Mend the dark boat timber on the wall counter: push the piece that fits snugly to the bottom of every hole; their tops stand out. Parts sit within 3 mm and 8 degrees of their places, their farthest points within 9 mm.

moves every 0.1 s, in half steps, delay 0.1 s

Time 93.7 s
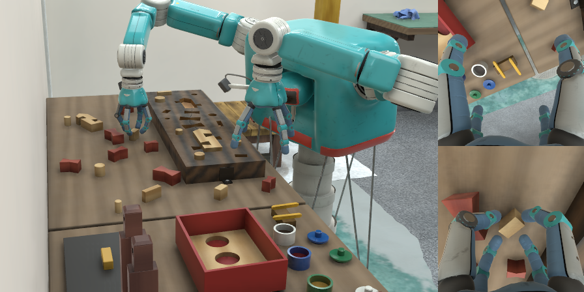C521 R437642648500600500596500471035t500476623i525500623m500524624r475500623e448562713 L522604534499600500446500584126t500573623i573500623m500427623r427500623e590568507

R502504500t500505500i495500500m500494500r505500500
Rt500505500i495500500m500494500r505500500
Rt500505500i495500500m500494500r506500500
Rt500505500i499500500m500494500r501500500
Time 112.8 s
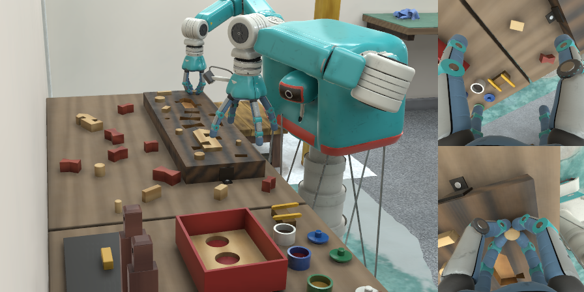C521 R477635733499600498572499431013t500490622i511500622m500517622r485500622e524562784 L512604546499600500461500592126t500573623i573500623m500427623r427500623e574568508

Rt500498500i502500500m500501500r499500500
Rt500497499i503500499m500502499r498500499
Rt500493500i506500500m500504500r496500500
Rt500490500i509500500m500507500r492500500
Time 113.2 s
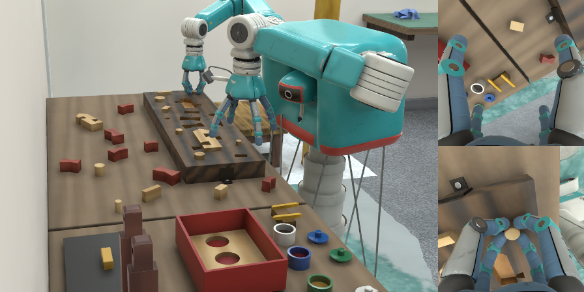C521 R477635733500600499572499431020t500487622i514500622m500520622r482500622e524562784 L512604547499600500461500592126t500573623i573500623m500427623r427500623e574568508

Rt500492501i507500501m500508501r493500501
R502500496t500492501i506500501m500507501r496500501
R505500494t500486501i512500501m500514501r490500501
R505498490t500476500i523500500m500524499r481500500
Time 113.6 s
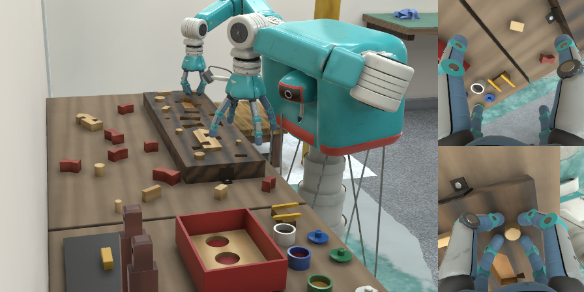C521 R477635733500600499572499431037t500477622i522500622m500527623r476500623e524562784 L512604546499600500461500592126t500573623i573500623m500427623r427500623e574568508

R505482492502500500500t500467498i534500498m500534497r470500499
R501464494t500477499i532500498m500523499r477500500e512508505
R478460482502494500500t500492500i514500500m500507500r488500500e482504496
R449468463500488500500t500502501i501500501m500496501r497500500
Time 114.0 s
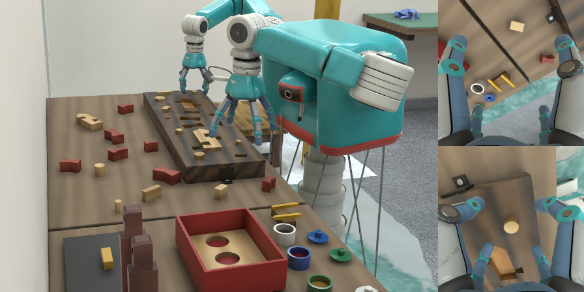C521 R476630732499600500572500431099t500445622i555500622m500557622r449500623e521562784 L512604546499600500460500592126t500573623i573500623m500427623r427500623e574568508

R424480449500482498500i495500501m500494501r501500500
R413490442500480500500
R413496440500480500500i497500500
R413500438500478500500
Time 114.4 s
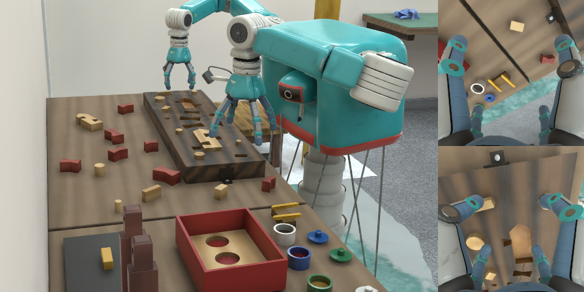C521 R460626721500600500581500441091t500448623i552500623m500552623r449500623e501558774 L512604546499600500461500592126t500573623i573500623m500427623r427500623e574568508

R412500435500478502500i499500500e421488438
R414500436500478502500
R414498436500480502500
R414502436500480500500
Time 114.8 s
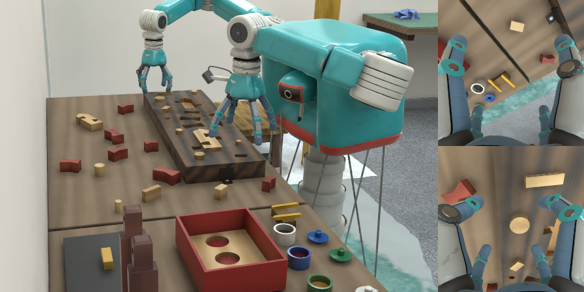C521 R441626708500600500590500455090t500448623i551500623m500552623r449500623e484556758 L512604546499600500461500592126t500573623i573500623m500427623r427500623e574568508

R414500436500478500500
R413500438500478502500
R413498438500480502500e451520419
R413500438500480502500e456522412
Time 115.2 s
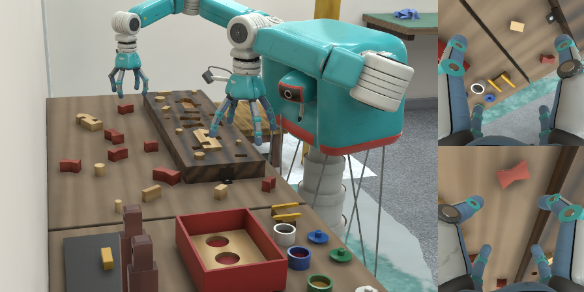C521 R422626694500600500595500470090t500448623i551500623m500552623r449500623e471559740 L512604546499600500461500592126t500573623i573500623m500427623r427500623e574568508

R413500438500478502500
R415502440500480502500
R427504447498484502500
R444510459500486502500
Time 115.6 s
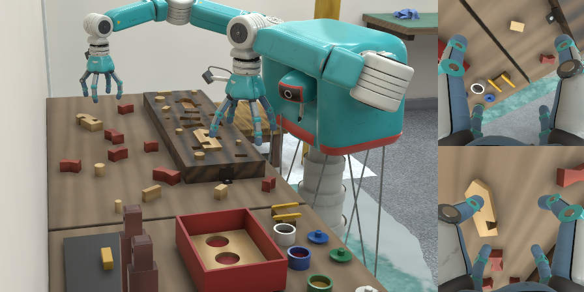C521 R403627681501600500599499485090t500448623i551500623m500552623r449500623e463566716 L512604546499600500461500592126t500573623i573500623m500427623r427500623e574568508

R464514475500490502500
R483516486
R494510495
hold
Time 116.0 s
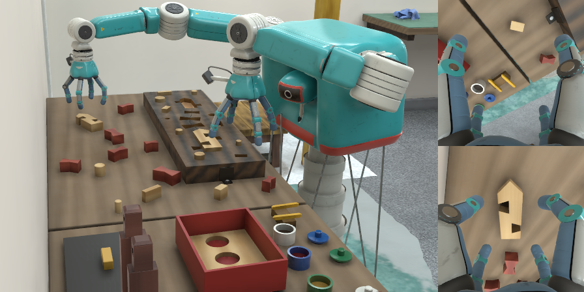C521 R396630676500600500600500491090t500448623i551500623m500552623r449500623e462572705 L512604546499600500461500592126t500573623i573500623m500427623r427500623e574568508

hold
hold
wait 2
R504498500
hold
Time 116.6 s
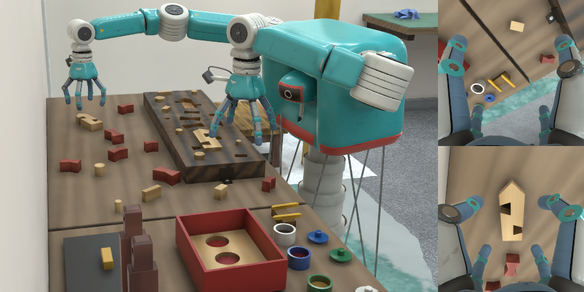C521 R396630676500600499600500491090t500448623i551500623m500552623r449500623e462572705 L512604546499600500461500592126t500573623i573500623m500427623r427500623e574568508

R504498500
hold
hold
R506522501500498500500t500502500i497500500m500497500r502500500
R506544501t500505500i495500500m500495500r505500500
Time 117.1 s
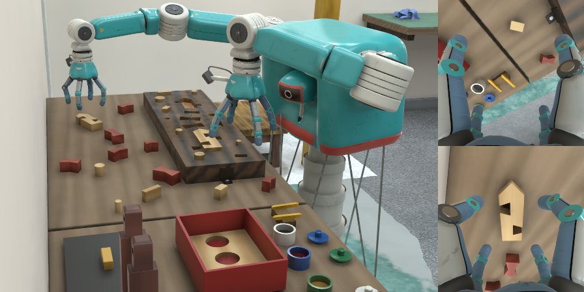C521 R396630676500600499600500491090t500448623i551500623m500552623r449500623e462572706 L512604546499600500461500592126t500573623i573500623m500427623r427500623e574568508

R504552500502498498500i495500500m500495500
R504548498i495500500m500495500r505500500
R504534498t500502500i495500500m500495500r505500500
R504522500t500503500i495500500m500495500r505500500
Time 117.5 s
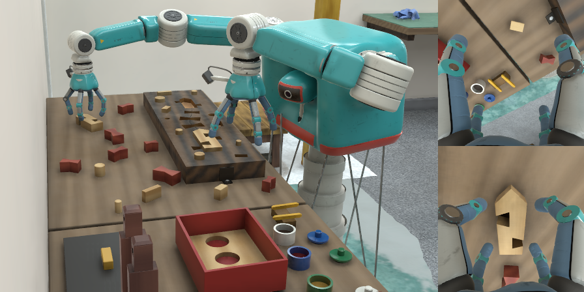C521 R396641676501600500600499492080t500453623i546500623m500546623r454500623e462578704 L512604546499600500461500592126t500573623i573500623m500427623r427500623e574568508

Rt500505500i495500500m500495500r505500500
R504502498t500505500i495500500m500495500r505500500
Rt500505500i495500500m500495500r505500500
Rt500505500i495500500m500495500r505500500
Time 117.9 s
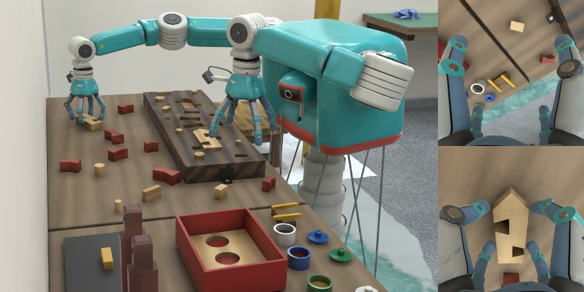C521 R396643676501600500600499492069t500458623i540500623m500541623r460500623e462579704 L512604546499600500461500592126t500573623i573500623m500427623r427500623e574568508

Rt500505500i495500500m500495500r505500500
Rt500505500i495500500m500495500r505500500
Rt500505500i500500501m500499500r500500499
Rt500513497i481500495m500481495r519500495
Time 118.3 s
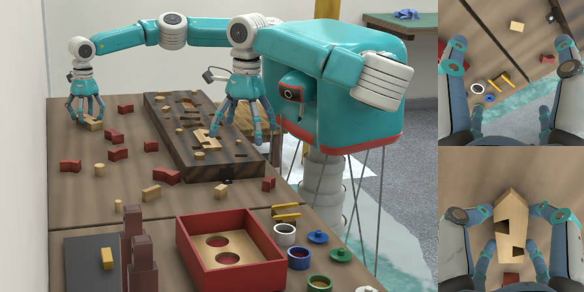C521 R396643676501600500600499492060t500464623i537500624m500537623r463500623e462579704 L512604546499600500461500592126t500573623i573500623m500427623r427500623e574568508

Rt500525490i463500483m500463483r537500483
Rt500534482i452500468m500452469r547500470
R504496498i454500470m500454470r546500471
R504478498t500532484i455500471m500455471r545500472
R506456501
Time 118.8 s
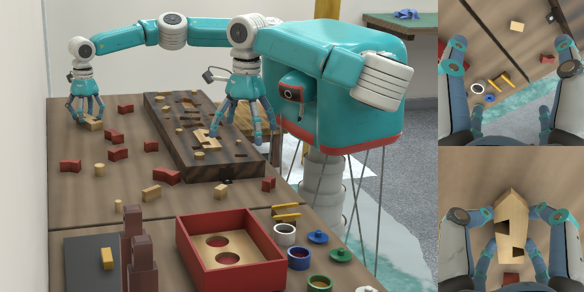C521 R396642676501600500600499492054t500467622i534500622m500534622r466500622e462578704 L512604546499600500461500592126t500573623i573500623m500427623r427500623e574568508

R518434506500502502500
R531426511500504502500
R552440521500508500500
R570462527500510498500
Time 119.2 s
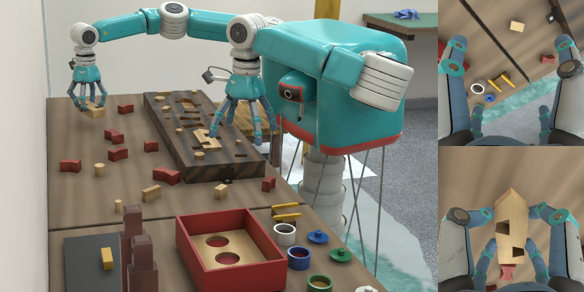C521 R400629678500600500600500490054t500467622i534500622m500534622r466500622e463566716 L512604546499600500461500592126t500573623i573500623m500427623r427500623e574568508

R583478532500514500500
R597488537500516500500e536462608
R605494540500516498500e543466600
R605498540500514498500e547478597
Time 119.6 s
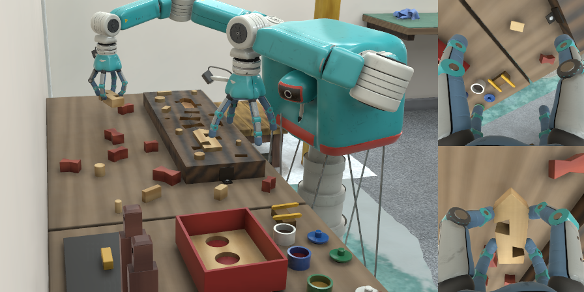C521 R418625686499600500598501479054t500467622i534500622m500534622r466500622e470557737 L512604546500600500460500592126t500573623i573500623m500427623r427500623e574568508

R605500540500514498500e550490593
R605500540500516498500e554492587
R605500540500516500500
R605500540500516500500
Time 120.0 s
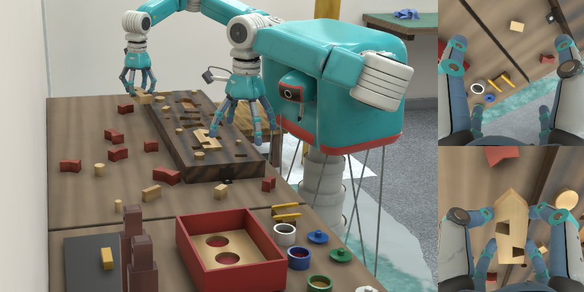C521 R440625695500600500595500468054t500467622i534500622m500534622r466500622e481554754 L512604547500600500461500592126t500573623i573500623m500427623r427500623e574568508

R603498540500516498500
R603498540500516498500
R595500535500514498500
R580500528500512498500
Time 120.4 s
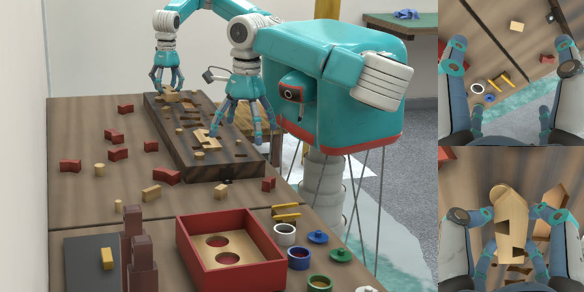C521 R461625704500600500590500457054t500467622i534500622m500534622r466500622e493555768 L512604546500600500461500592126t500573623i573500623m500427623r427500623e574568508

R556500519500508498500
R537500512500506500500
R520500506
hold
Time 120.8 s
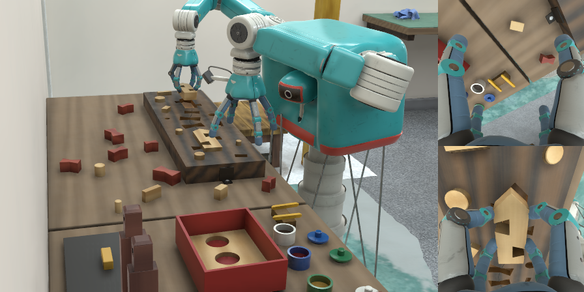C521 R472625709500600500588500452054t500467622i534500622m500534622r466500622e500556773 L512604547499600500461500592126t500573623i573500623m500427623r427500623e574568508

hold
R502500496
hold
R502508496505500494500
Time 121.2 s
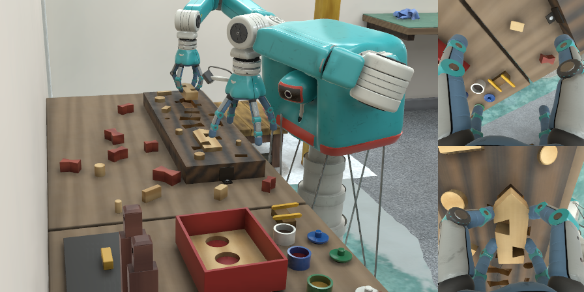C521 R472625709500600500588500452054t500467622i534500622m500534622r466500622e500556773 L512604547499600500461500592126t500573623i573500623m500427623r427500623e574568508

R500526496509500487500
R498534496509502485500
R500526496
R500514496i455501471r545501472
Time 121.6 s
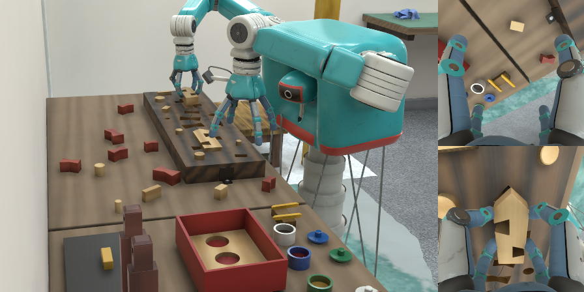C521 R472630709508600505587495451054t500467622i534500622m500534622r466500622e494557769 L512604546499600500461500592126t500573623i573500623m500427623r427500623e574568508

R501504494i455501471r545501472
R499502492i455501471r545501472
R499502492498500502500i455501471r545501472
R501504494495500506500i455501471r545501472
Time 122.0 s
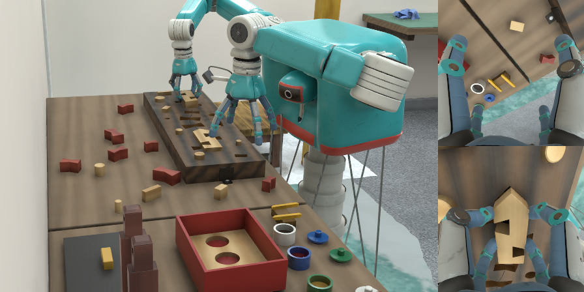C521 R472631708508600505587495451054t500467622i534500622m500534622r466500622e493557768 L512604546499600500460500592126t500573623i573500623m500427623r427500623e574568508

R503504494493500507500i455501471r545502472
R505506494493500507500i455502471r545502472
R504510496493500507500i455502471r545502472
R504512496495500506500i455502471r545502473
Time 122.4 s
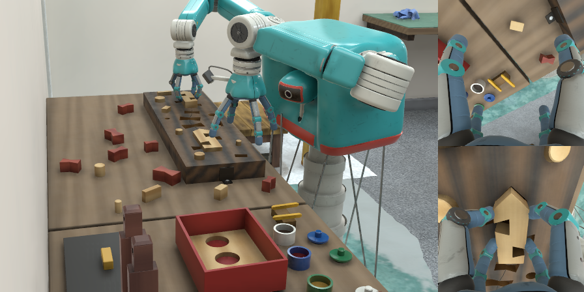C521 R472632708504600501587497451054t500467622i534500622m500534622r466500622e496558770 L512604547499600500461500592126t500573623i573500623m500427623r427500623e574568508

R504512498i455502471m501455472r545502473
R504512498i455502471m501455472r545502473
Ri455502471r545502472
Ri455502471m501455472r545502473
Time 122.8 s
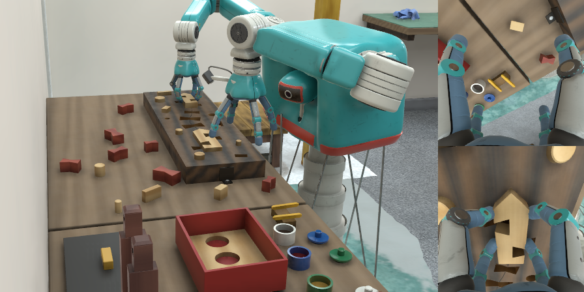C521 R472634709502600499587498451054t500467622i534500622m500534622r466500622e497558771 L512604546499600500461500592126t500573623i573500623m500427623r427500623e574568508

Ri455502471m501455472r545502473
Ri455502471m501455472r545502473
R504508496i455502471m501455472r545502473
R504518496502500502500i455502471m501455472r545502473
R504522498i455502471m501455472r545502473
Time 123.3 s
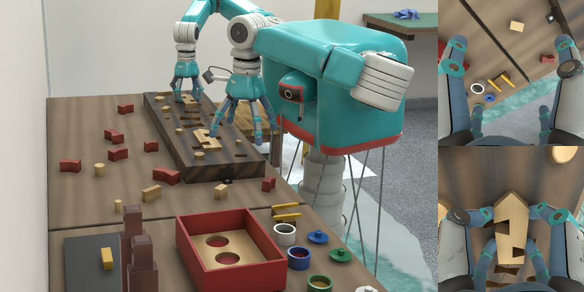C521 R472635708501600499587499451054t500467622i534500622m500534622r466500622e496558771 L512604547499600500461500592126t500573623i573500623m500427623r427500623e574568508

R502520498
hold
R502520498
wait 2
R502510498t500517494i474500490m500474490r526500490
R504502498t500501500i499500500m500499500r501500500
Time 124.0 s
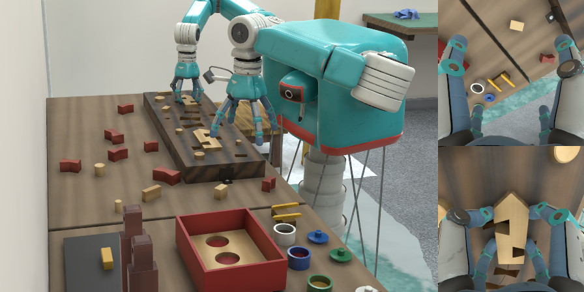C521 R472635709500600499587499451054t500467622i534500622m500534622r466500622e496558771 L512604546499600500461500592126t500573623i573500623m500427623r427500623e574568508

R504500496t500499500i501500500m500501500r499500500
Rt500498500i502500500m500502500r498500500
Rt500497500i502500500m500503500r497500500
Rt500493500i507500500m500508500r492500500
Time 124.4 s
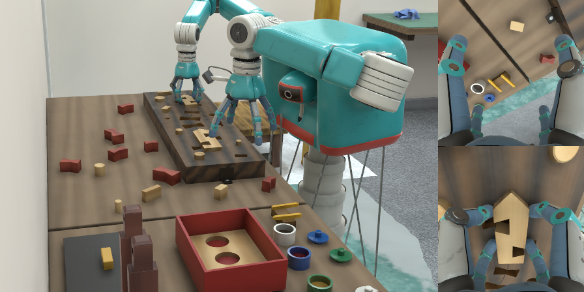C521 R472635708501600499587499451060t500463622i537500623m500537623r464500622e496558771 L512604547499600500461500592126t500573623i573500623m500427623r427500623e574568508

Rt500491500i509500500m500509500r490500500
R502500498r490500501
Rt500498500i504500500m500503500r492500501
R500494498i501500500r494500501
